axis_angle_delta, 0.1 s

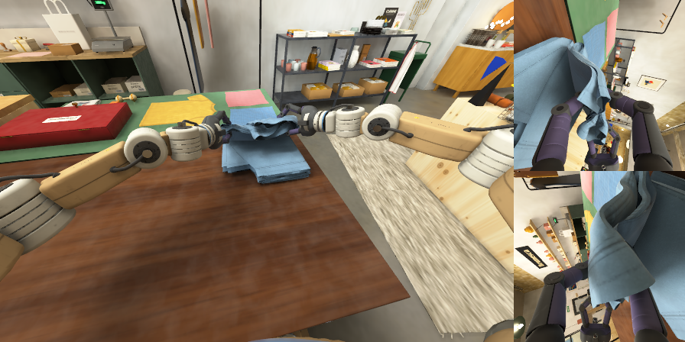R 661 -202 954, 77 54 -33, -38 -2 -93, 3, tips 0 -12 143, 0 8 143. L 650 -19 956, 84 -42 -34, 38 1 93, 0, tips 0 10 143, 0 -7 143. Base. Camera 118 -17 1249, 71 -13 -69, -18 -98 0

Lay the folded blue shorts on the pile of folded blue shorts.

right position: -1.0 0.0 -0.9; rotation: -0.10 0.99 0.00 1.6; gripper: 0.0; thumb: 0.0 2.6 -1.5; index: 0.0 -3.4 -2.3
left position: -0.9 0.1 -0.9; rotation: -0.10 0.99 0.00 1.6; gripper: 0.0; thumb: 0.0 -2.5 -1.5; index: 0.0 3.5 -2.4
base: 0.0 0.0 0.0
